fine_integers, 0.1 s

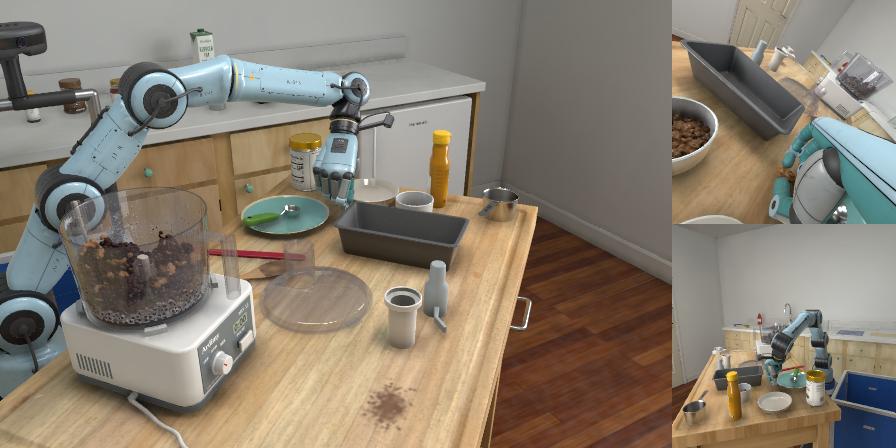R 321 677 32, 0 0 -100, 75 -66 0, 9, tips 21 36 128, 21 72 129, 7 53 77, -12 50 68, -26 49 62. Camera 1378 110 592, -80 41 -45, 46 89 -1
32056,67680,3206,28595,13002,3,853,2068,3638,12758,2122,7236,12940,721,5305,7707,-1179,5036,6844,-2584,4882,6217

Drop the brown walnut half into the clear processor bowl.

32028,67672,6203,28591,13007,-1,0,2169,4039,12655,2173,6860,12814,722,5315,7709,-1216,5050,6851,-2510,4807,6281
